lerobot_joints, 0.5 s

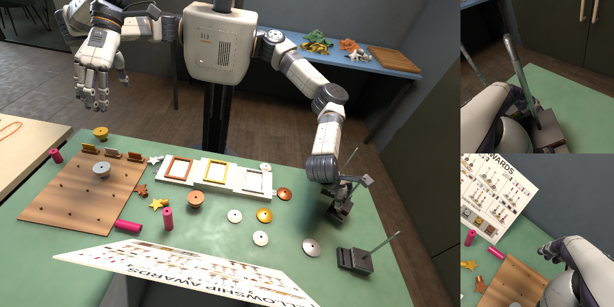R joints 96 35 -65 92 -115 96 -130, 618 -159 1111, 0 0 -100, 100 0 0, 96, tips 15 -12 123, 21 106 124, 4 106 125, -13 107 122, -28 104 102. L joints 73 45 -78 60 45 -112 166, 595 533 836, 25 38 -89, 85 -53 1, 45, tips 15 -15 125, 24 -75 125, 6 -75 126, -9 -40 59, -21 -39 54. Torso joints 613. Base. Camera 1067 155 1417, -72 -2 -69, -14 98 12
{"right_j1.pos": 96.1, "right_j2.pos": 35.5, "right_j3.pos": -64.9, "right_j4.pos": 92.4, "right_j5.pos": -114.6, "right_j6.pos": 96.4, "right_j7.pos": -130.0, "right_grip.pos": 100, "right_thumb_x.pos": 15.0, "right_thumb_y.pos": -12.0, "right_thumb_z.pos": 123.1, "right_index_x.pos": 21.1, "right_index_y.pos": 105.6, "right_index_z.pos": 124.2, "right_middle_x.pos": 4.0, "right_middle_y.pos": 106.3, "right_middle_z.pos": 125.3, "right_ring_x.pos": -12.5, "right_ring_y.pos": 106.7, "right_ring_z.pos": 121.6, "right_little_x.pos": -28.1, "right_little_y.pos": 104.3, "right_little_z.pos": 102.2, "left_j1.pos": 72.8, "left_j2.pos": 44.7, "left_j3.pos": -77.6, "left_j4.pos": 59.7, "left_j5.pos": 44.6, "left_j6.pos": -112.2, "left_j7.pos": 166.0, "left_grip.pos": 46, "left_thumb_x.pos": 14.6, "left_thumb_y.pos": -15.4, "left_thumb_z.pos": 124.6, "left_index_x.pos": 23.6, "left_index_y.pos": -74.9, "left_index_z.pos": 125.3, "left_middle_x.pos": 5.9, "left_middle_y.pos": -75.0, "left_middle_z.pos": 125.7, "left_ring_x.pos": -9.4, "left_ring_y.pos": -39.9, "left_ring_z.pos": 59.2, "left_little_x.pos": -21.1, "left_little_y.pos": -39.3, "left_little_z.pos": 53.6, "t1.pos": 613.1, "forward.pos": 0.0, "left.pos": 0.0, "turn_left.pos": 0.0}

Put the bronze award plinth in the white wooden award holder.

{"right_j1.pos": 96.2, "right_j2.pos": 35.5, "right_j3.pos": -64.9, "right_j4.pos": 92.4, "right_j5.pos": -114.5, "right_j6.pos": 96.4, "right_j7.pos": -130.0, "right_grip.pos": 100, "right_thumb_x.pos": 14.9, "right_thumb_y.pos": -12.0, "right_thumb_z.pos": 123.1, "right_index_x.pos": 21.1, "right_index_y.pos": 105.6, "right_index_z.pos": 124.2, "right_middle_x.pos": 3.9, "right_middle_y.pos": 106.3, "right_middle_z.pos": 125.3, "right_ring_x.pos": -12.6, "right_ring_y.pos": 106.7, "right_ring_z.pos": 121.6, "right_little_x.pos": -28.2, "right_little_y.pos": 104.3, "right_little_z.pos": 102.2, "left_j1.pos": 74.1, "left_j2.pos": 51.0, "left_j3.pos": -81.2, "left_j4.pos": 86.1, "left_j5.pos": 44.0, "left_j6.pos": -112.5, "left_j7.pos": 163.0, "left_grip.pos": 31, "left_thumb_x.pos": 17.3, "left_thumb_y.pos": -38.5, "left_thumb_z.pos": 119.6, "left_index_x.pos": 22.7, "left_index_y.pos": -63.7, "left_index_z.pos": 123.3, "left_middle_x.pos": 5.5, "left_middle_y.pos": -62.7, "left_middle_z.pos": 122.3, "left_ring_x.pos": -10.3, "left_ring_y.pos": -41.8, "left_ring_z.pos": 56.4, "left_little_x.pos": -21.3, "left_little_y.pos": -40.8, "left_little_z.pos": 51.5, "t1.pos": 612.5, "forward.pos": 0.0, "left.pos": 0.2, "turn_left.pos": 0.0}
